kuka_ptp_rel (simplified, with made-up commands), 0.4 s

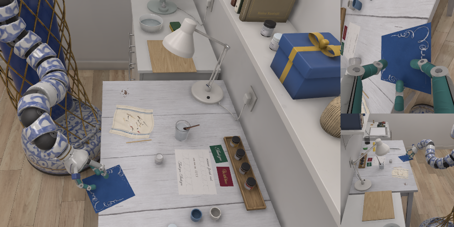R joints 43 4 -23 28 -7 -37 107, 754 -341 45, 58 32 -75, -64 -38 -66, 53, tips 0 -31 147, 29 22 148, -28 23 148. Torso joints 563. Camera 1215 -679 994, -35 59 -73, 79 60 10

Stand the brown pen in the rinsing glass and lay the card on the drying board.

PTP_REL {A1 7.62, A2 -4.54, A3 3.12, A4 1.76, A5 22.75, A6 1.86, A7 -1.69}
GRIP(45.3)
SET_index({index_x -0.2, index_y -1.2, index_z -0.2})
SET_middle({middle_x -0.4, middle_y -3.1, middle_z -0.9})
SET_torso({t1 -1.0})
